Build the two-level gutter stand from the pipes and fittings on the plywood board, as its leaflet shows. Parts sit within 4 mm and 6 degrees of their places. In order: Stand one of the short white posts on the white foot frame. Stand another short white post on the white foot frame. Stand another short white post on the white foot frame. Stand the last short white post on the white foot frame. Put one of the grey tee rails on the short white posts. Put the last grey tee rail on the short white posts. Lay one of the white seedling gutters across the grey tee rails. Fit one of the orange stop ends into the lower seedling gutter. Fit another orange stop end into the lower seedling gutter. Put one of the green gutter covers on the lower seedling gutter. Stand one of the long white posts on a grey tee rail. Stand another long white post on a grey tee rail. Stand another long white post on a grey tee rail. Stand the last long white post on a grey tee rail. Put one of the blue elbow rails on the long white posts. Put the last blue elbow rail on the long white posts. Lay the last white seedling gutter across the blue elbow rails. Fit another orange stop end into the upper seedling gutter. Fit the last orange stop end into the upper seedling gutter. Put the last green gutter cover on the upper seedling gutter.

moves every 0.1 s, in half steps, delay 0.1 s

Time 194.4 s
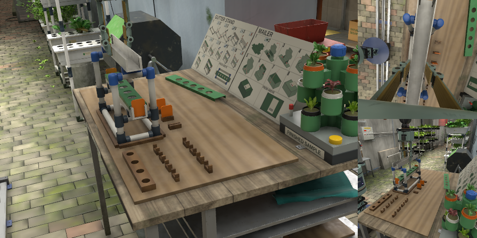C523 R442585608500600500594500534049e354440557

R500508500
R500506500
R500504500
R500502500
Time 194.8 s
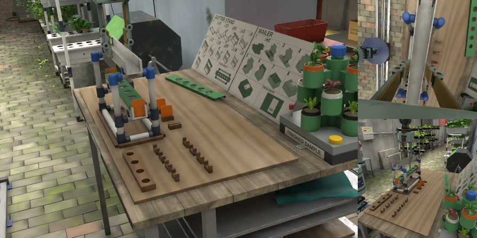C523 R442587608500600500594500534049e355441558

hold
hold
R500500500500500500522
hold
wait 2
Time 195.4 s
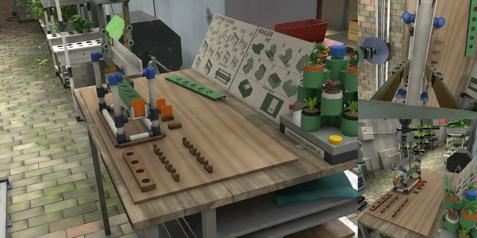C523 R442588608500600500594500534051e355441558

hold
hold
R500496500
R500484500
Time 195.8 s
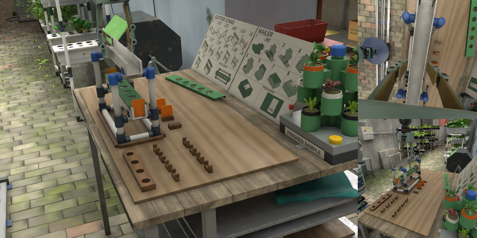C523 R442588608500600500594500534071e355441558

R500466500
R502446502
R509436505500496500500
R520440514500484500500
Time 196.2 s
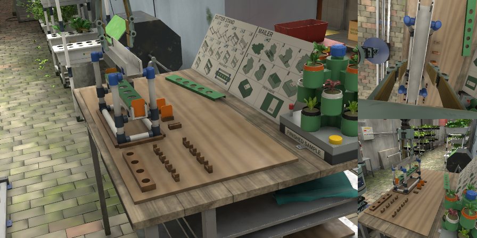C523 R442579608500600500594500534071e352439556

R535454525500474502460
R546474533500468502460
R552494537500464500460
R552510537500462500460
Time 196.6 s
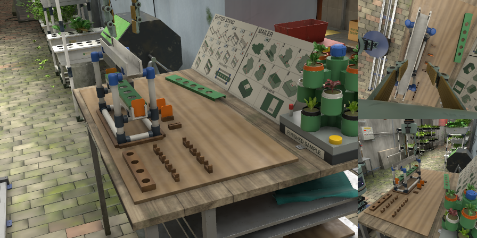C523 R449570613499600500586500552065e354440557

R550524535500460500469
R546538531500460498500
R539544528502462498500
R535550525502462498500
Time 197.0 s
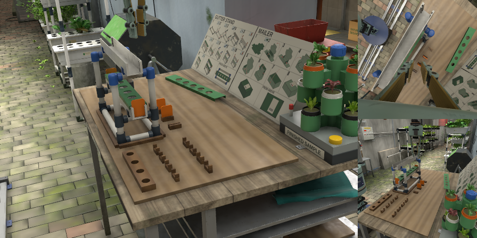C523 R459575620499600499567501574027e364448564

R532556521502462498500
R524560520502462498500
R522560518502462498500
R520560514502462498500
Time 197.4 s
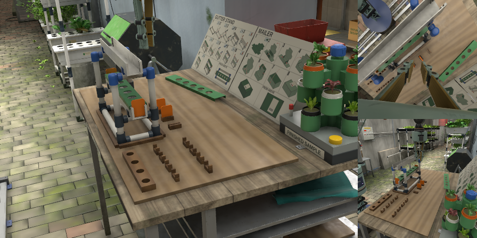C523 R466587625499600500544501590027e372456569

R517562512502464498500
R513562509502464498500
R511564509502462498500
R511564507502462498500
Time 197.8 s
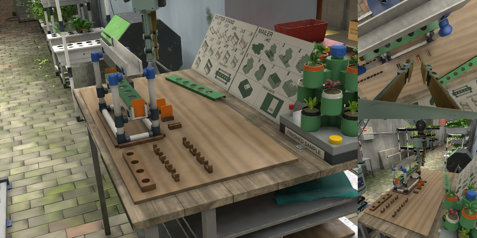C523 R469601627499600500517501599027e379462573

R509564507500462498500
R506564503500462498500
R504562504502464498500
R504562502502464498500
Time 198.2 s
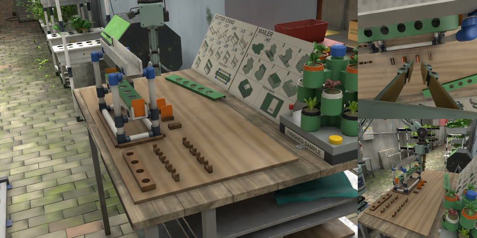C523 R471614628499600499488501599027e384469577

R504560502502468498500
R502558502500476498500
R500550500500484498500
R500536502
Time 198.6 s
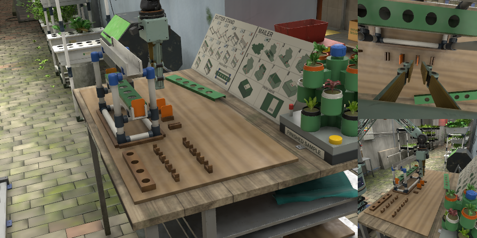C523 R472627629500600499468500595027e388474579

R498520500502498500500
R500510500
R500504500500500500500
R500498500
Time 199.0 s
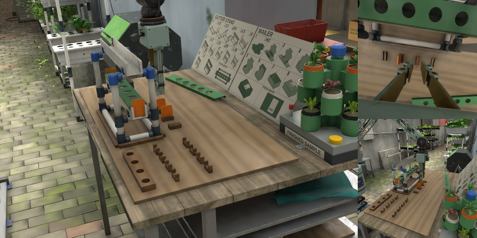C523 R471631629500600500466500594027e390476580

hold
hold
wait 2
R500514500
R500530500
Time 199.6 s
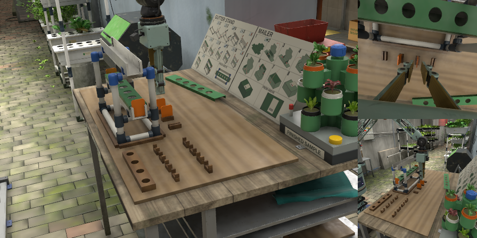C523 R471631629500600500466500594027e390476580

R500542500
R500542500
R500534500
R500526500
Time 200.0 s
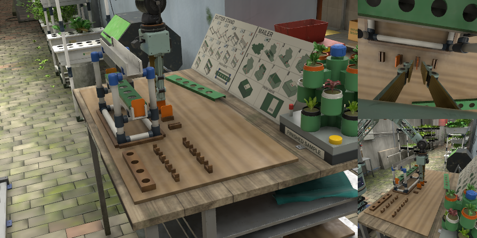C523 R471638629500600500466500594027e392480582

hold
R500502500
hold
R500500500500500500472
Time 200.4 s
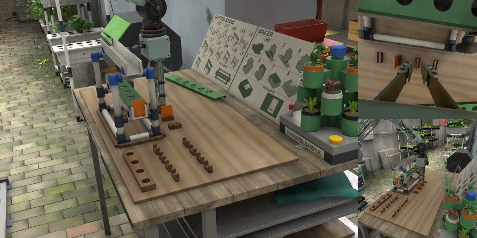C523 R471642629500600500466500594027e393482582

hold
hold
hold
hold
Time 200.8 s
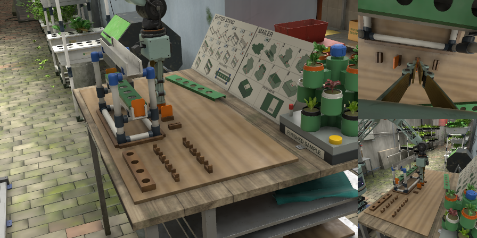C523 R471642629500600500466500594003e393482582

hold
R500498500
R500486500
R500470500
R500444500
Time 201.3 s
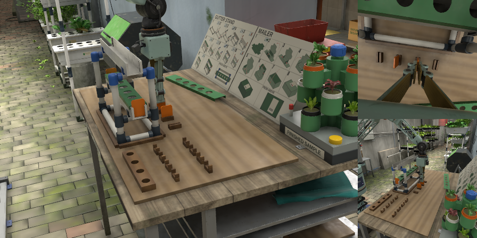C523 R471640629500600500466500594003e393481582

R498422502
R494402503
R490392505
R485390508
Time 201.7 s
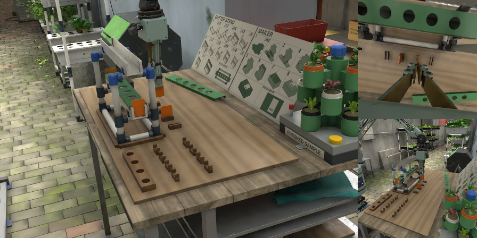C523 R471622629501600500466500594003e387473579

R481390510
R475392515
R470394517
R462398522
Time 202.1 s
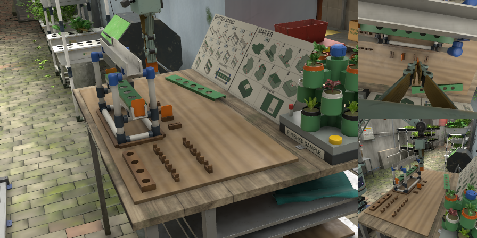C523 R466599632501600500466500594003e377462575

R456400525
R449404529
R443408532
R434418539
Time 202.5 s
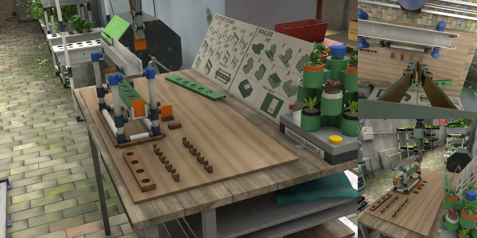C523 R456578637501600500466500594003e366453574

R428424542
R420436547
R414448547
R415470549
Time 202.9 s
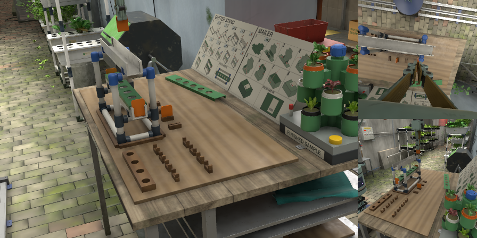C523 R440562646501600500466501594003e354446574

R420492545
R441520534
R464540520
R487542509
